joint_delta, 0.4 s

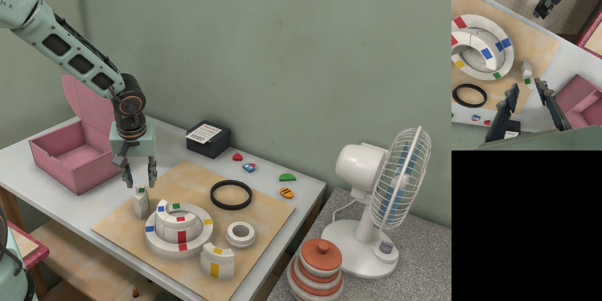R joints -58 16 -41 128 38 34 111, 404 191 128, 14 22 -97, -85 53 0, 43. Torso joints 400. Camera 98 -525 711, 53 65 -54, 79 -61 5

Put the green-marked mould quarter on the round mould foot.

R506518515497523492492500
